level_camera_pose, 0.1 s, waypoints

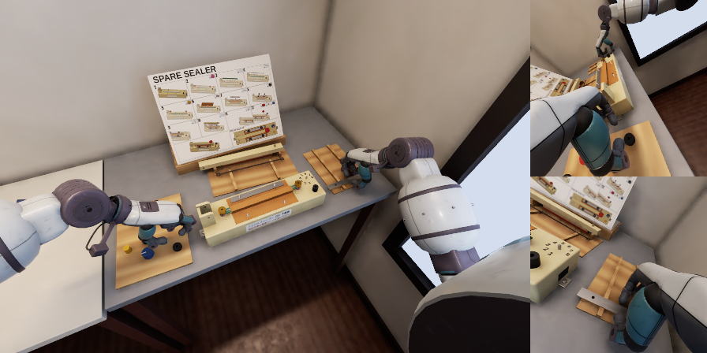R 303 663 570, -9 100 -4, -35 1 94, 10, tips 24 37 134, 26 80 135, 9 54 93. L -254 621 324, 1 100 -1, -85 0 -53, 16, tips 24 -33 133, 26 -84 135, 9 -54 93. Base. Head -24 48. Camera 1496, 0 75 66, 100 0 0
R576666392491600496465501594010t500500500i500500500m500500500 L436655331501600499415500447016t500500500i500500500m500500500 B500500500 E500500

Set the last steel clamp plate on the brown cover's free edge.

R576666393491600496465501594007t500503500i500497500m500500501 L437655331501600499414500449016t500501500i500500499 B500500499
